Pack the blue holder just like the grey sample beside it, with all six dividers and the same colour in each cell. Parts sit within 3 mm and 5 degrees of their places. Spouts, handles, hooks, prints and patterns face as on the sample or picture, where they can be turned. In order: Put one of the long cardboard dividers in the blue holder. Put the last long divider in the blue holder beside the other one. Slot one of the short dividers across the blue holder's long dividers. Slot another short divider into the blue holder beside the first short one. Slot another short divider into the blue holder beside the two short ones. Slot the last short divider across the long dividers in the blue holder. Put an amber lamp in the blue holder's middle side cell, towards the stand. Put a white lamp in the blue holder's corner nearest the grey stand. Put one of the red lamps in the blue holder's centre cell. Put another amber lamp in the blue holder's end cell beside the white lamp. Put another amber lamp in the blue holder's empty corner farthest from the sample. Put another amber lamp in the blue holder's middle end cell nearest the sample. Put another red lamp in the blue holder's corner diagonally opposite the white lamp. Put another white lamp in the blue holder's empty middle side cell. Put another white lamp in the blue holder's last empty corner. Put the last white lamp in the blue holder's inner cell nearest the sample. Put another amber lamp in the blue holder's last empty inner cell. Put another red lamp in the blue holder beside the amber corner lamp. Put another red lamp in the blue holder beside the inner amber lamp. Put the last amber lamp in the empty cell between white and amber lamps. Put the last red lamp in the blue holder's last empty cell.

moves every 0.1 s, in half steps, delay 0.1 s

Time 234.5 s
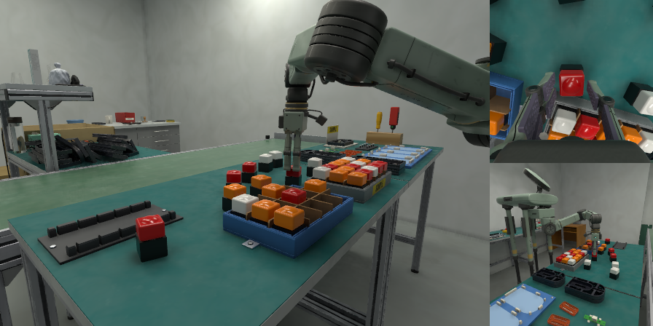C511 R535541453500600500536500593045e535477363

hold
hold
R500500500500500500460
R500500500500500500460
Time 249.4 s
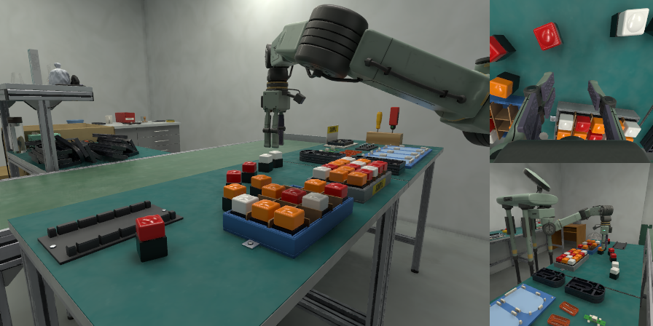C511 R523526469500600499553501585052e534474377

R484512613502494502500e508514612
R483518609502494502500e514520609
R486532600502494502500e518524598
R486542580500496502500
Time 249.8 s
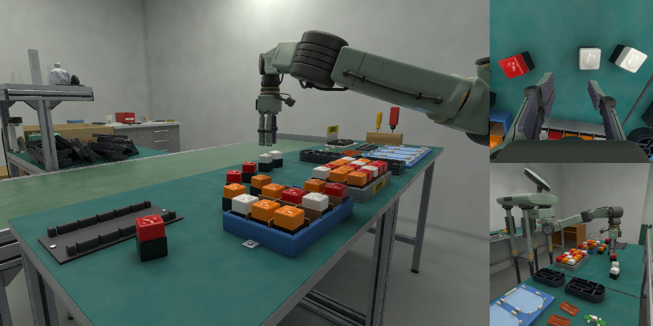C511 R520529492501600499549500587052e536477402

R490542547500498502500
R495534519
R496520503
R498506500
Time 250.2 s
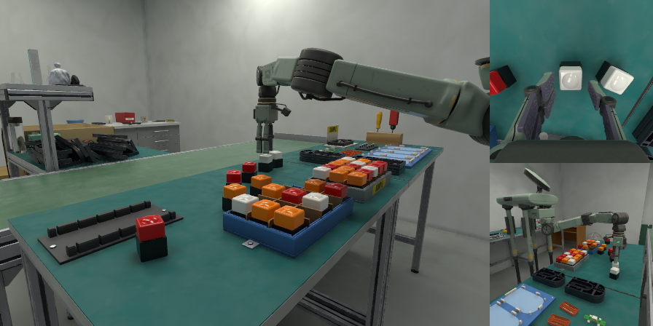C511 R519537501500600499548501588052e539482414

hold
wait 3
R498500498
hold
hold
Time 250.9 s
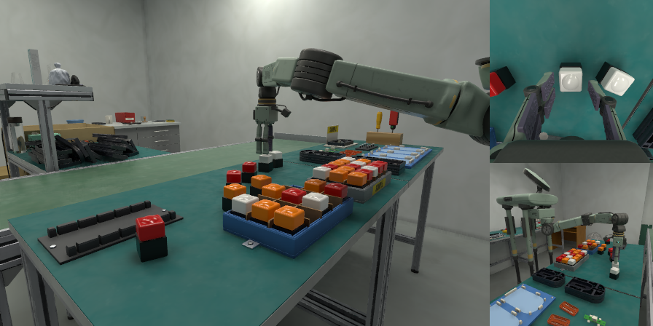C511 R518537501500600499548501588052e538483413

hold
R500512500500498500500
R502522500502498500490
R500524500
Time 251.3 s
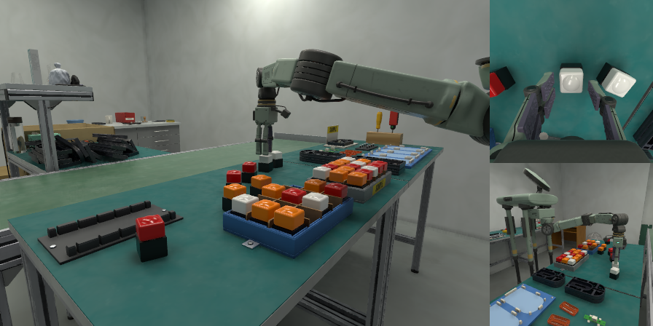C511 R518539501500600500547500588052e538483413

R500518502
R500510500
hold
R500500500
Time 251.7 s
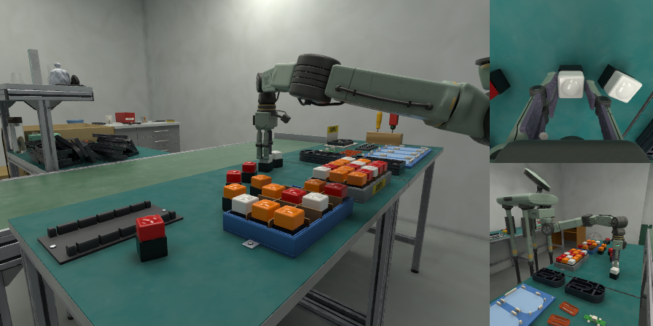C511 R518542501500600500547500588042e537485413

R500500500500500500460
R500500500500500500460
R500500500500500500460
R500500500500500500461
hold
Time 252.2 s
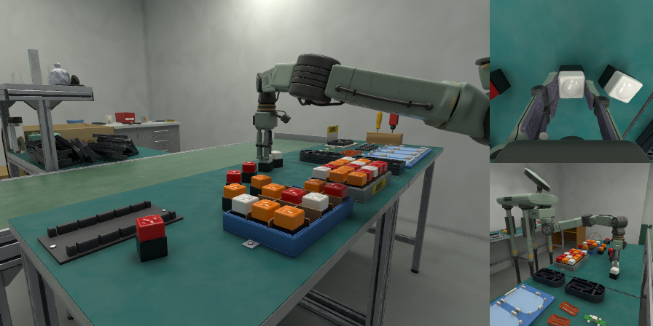C511 R518542501500600500547500588038e537485412

hold
hold
hold
R500486500
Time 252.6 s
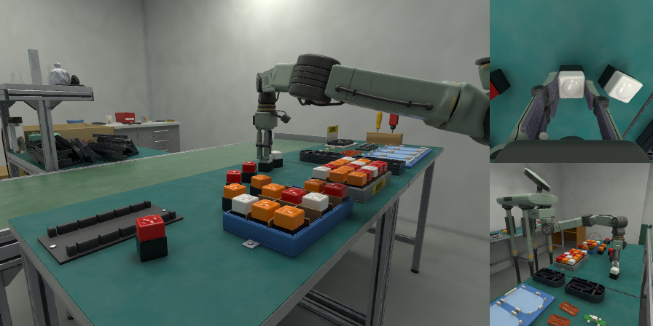C511 R518542501500600500547500588038e537485412

R501470496
R503442483e504466487
R504424467500502500500e503454469
R507422440500504500500
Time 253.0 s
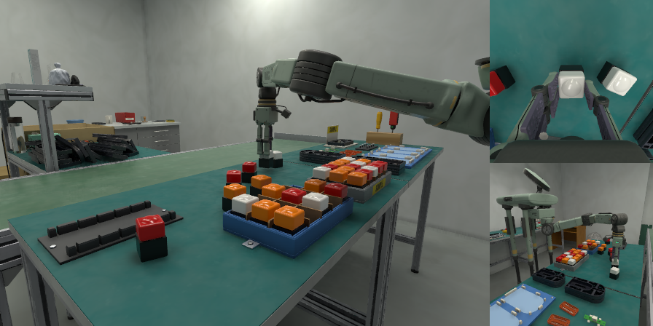C511 R519536500500600500547500588038e538482411

R513434416500506498500
R514452398498508498500
R515468392498508498500e493474394
R518482387500508498500e496482387
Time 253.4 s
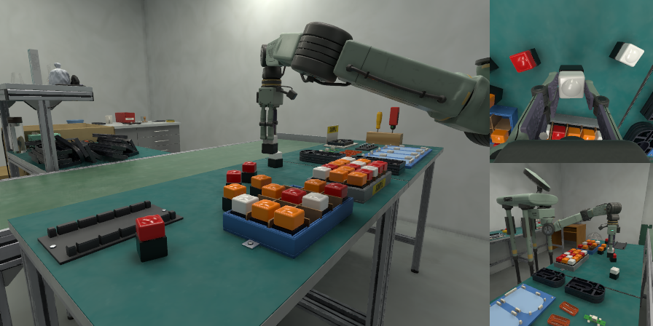C511 R521521484499600501550500586038e536474395

R518490387500508498500e502488388
R518498385498510498500e508496387
R516500387498510498500e513502392
R518504385498510498500e520506389
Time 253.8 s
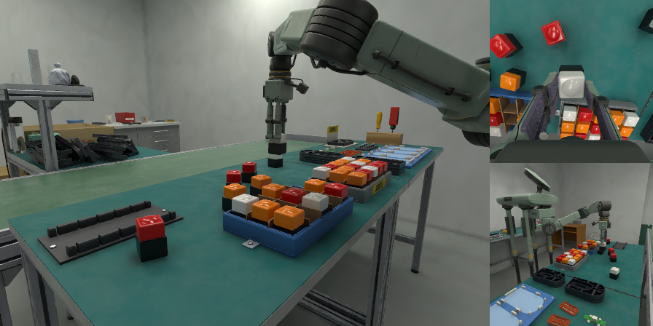C511 R525519460499600501556500583038e536471371

R516504387500508498500e527508391
R516508387500508498500
R517514389500508498500
R516526398498508498500
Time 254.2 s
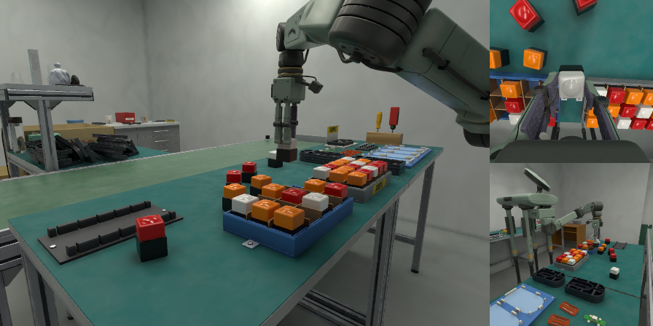C511 R528519436499600501561500579038e542472347

R513534412498508498500e536530420
R508536444e525522449
R504532477
R501520494
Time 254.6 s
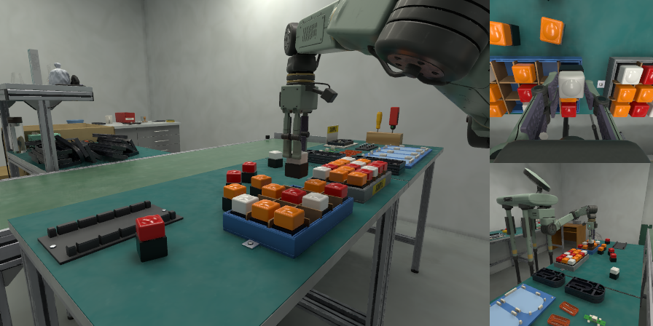C511 R531526418500600501565499576038e549479330

hold
hold
hold
R498504500500500502500
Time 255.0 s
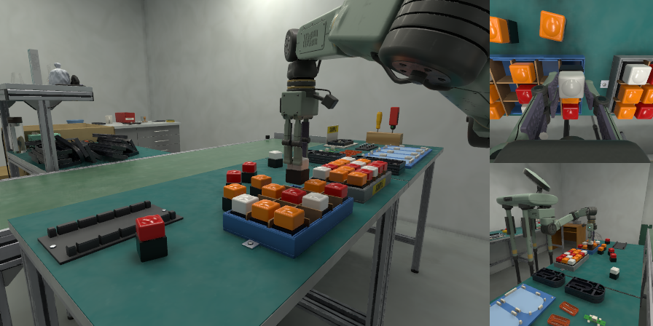C511 R531528417500600500565500576038e549480329

R500512498
R500524498
R500536500
R500542500
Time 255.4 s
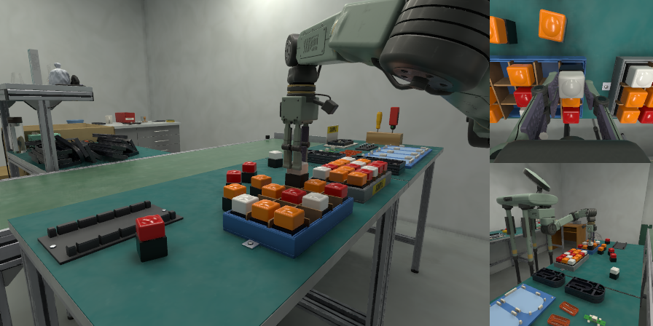C511 R531532417500600500565500576038e549481329

R500542500
R500532500
R500520502502500500510e502502498
R500510500500500500509e502498498
